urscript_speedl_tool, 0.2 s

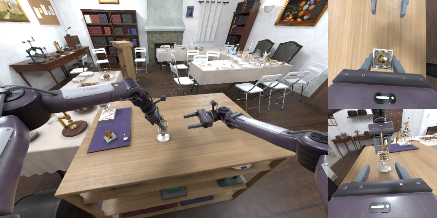R 136 435 453, -98 18 -12, -12 1 99, 74. L -7 444 440, 50 87 7, 13 0 -99, 52. Base. Camera 556, 0 61 80, 100 0 0

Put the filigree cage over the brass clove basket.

speedl(in_tool([0.000, 0.000, 0.000, 0.00, 0.00, 0.00]), a=5) # right
rq_move(83) # right
speedl(in_tool([0.001, -0.002, 0.000, -0.02, 0.00, 0.04]), a=5) # left
rq_move(96) # left
set_base([0.000, 0.000, 0.00])
